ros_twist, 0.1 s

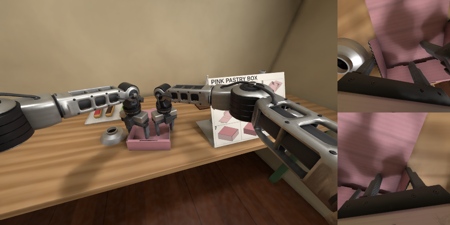R 554 -79 15, 1 -1 -100, 32 -95 1, 67. L 534 48 37, 1 -3 -100, -58 -82 2, 86. Base. Camera 124 -17 415, 82 -16 -56, -19 -98 0

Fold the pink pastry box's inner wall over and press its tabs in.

right_twist: {linear: {x: 0.010, y: -0.001, z: 0.000}, angular: {x: 0.00, y: 0.00, z: 0.00}}
right_gripper: {position: 0.066}
left_twist: {linear: {x: -0.029, y: 0.012, z: -0.051}, angular: {x: 0.08, y: 0.26, z: 0.06}}
left_gripper: {position: 0.086}
cmd_vel: {linear: {x: 0.000, y: 0.000}, angular: {z: 0.00}}
